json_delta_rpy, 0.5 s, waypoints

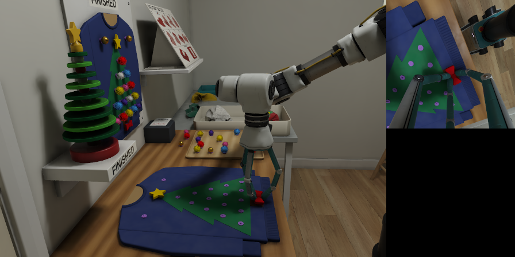R 429 42 852, 0 3 -100, -58 82 3, 9, tips 0 -6 199, 17 10 199, -6 2 198. Base. Camera 466 717 1281, 17 -93 -32, -98 -16 -6

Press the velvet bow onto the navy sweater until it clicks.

{"arm": {"position": {"x": 2.4, "y": 0.6, "z": 4.3}, "rotation": {"roll": -0.1, "pitch": -0.3, "yaw": -0.6}, "grip": 0.00, "thumb": {"thumb_x": 0.0, "thumb_y": 3.4, "thumb_z": -1.1}, "index": {"index_x": -6.7, "index_y": -4.8, "index_z": -2.0}, "middle": {"middle_x": 4.2, "middle_y": -0.6, "middle_z": -1.0}}}
